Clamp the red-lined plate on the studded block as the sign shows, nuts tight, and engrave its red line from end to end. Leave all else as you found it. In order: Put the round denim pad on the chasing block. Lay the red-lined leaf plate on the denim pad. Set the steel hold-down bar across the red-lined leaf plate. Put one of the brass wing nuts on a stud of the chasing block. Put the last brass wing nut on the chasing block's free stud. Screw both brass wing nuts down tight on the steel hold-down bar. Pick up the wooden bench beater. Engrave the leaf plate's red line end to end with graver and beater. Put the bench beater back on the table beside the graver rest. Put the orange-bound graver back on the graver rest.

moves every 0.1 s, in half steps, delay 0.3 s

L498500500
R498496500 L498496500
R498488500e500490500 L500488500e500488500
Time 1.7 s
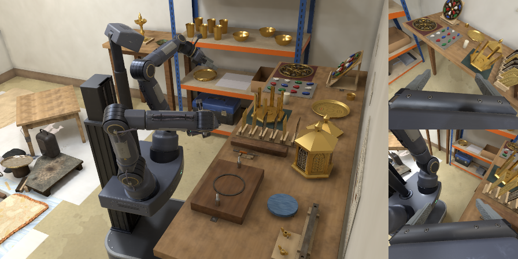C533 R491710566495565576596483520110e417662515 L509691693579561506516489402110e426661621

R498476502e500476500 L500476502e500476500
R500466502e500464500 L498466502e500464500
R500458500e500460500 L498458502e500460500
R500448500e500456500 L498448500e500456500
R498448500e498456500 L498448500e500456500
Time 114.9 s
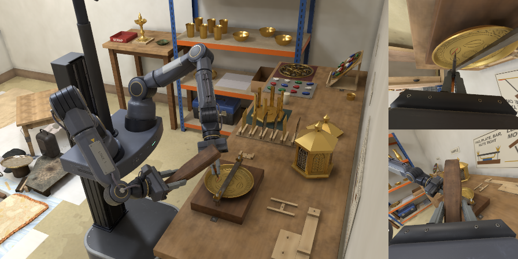C533 R475713488574538555550523417041e395629488 L503721505507561421599484497007e492649620

R479376418523510460500
R483390429520510463500 L499500504
R491442465512504480500
R516576559487494524500
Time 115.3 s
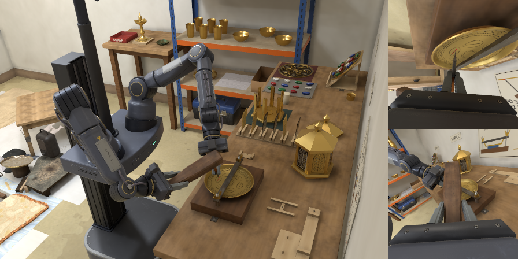C533 R473701481580525555551522417041e390628488 L503721505507561421599484497007e492649620

R531682631465486558504
R517622594475488540500
R494492501498498498500 L500500502
R478402430517508469500
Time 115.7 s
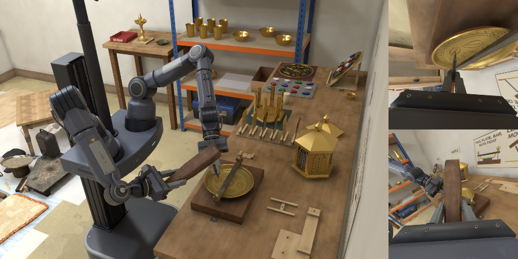C533 R475713489575538555550522417041e394629489 L503721505507561421599484497007e492649621

R477374415523510460500
R481388426522508464500
R487420448516506475500
R493458474509504486500
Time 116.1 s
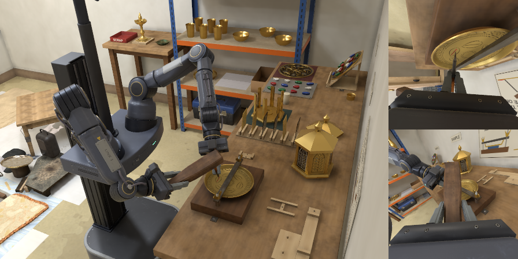C533 R473701481580525555551521417041e390628488 L503721505507561421599484497007e492649621

hold
hold
hold
hold
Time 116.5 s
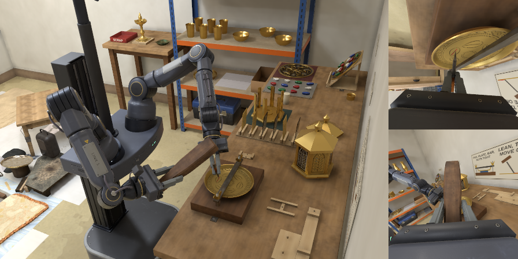C533 R471691474583511554551522417040e388629486 L503721505507561421599484497007e492649621

hold
R501496504
R501496506 L501500504
hold
R502516517497498505500
R520608580478492534500
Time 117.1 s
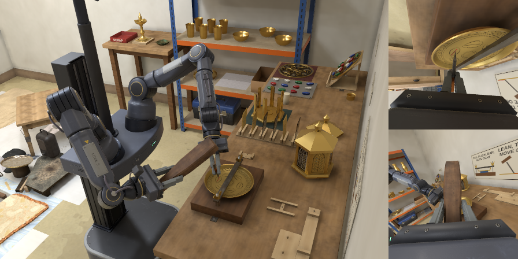C533 R471691474583511554551522417040e388629487 L503721505507561421599484497007e492649621

R532694638462484561500
R518630598
R496504509498498502500
R479408434516508473500
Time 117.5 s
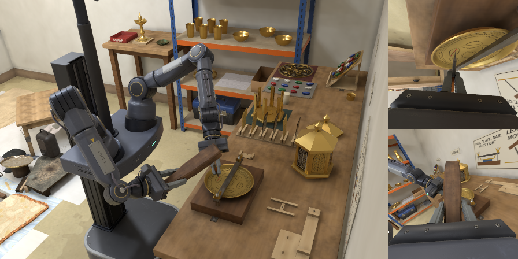C533 R475712488575536555551522417041e394629488 L503721505507561421599484497007e493649621

R477376415523510460500 L498500502
R483386427520510463500
R489430457513506476500
R511554543490496516500
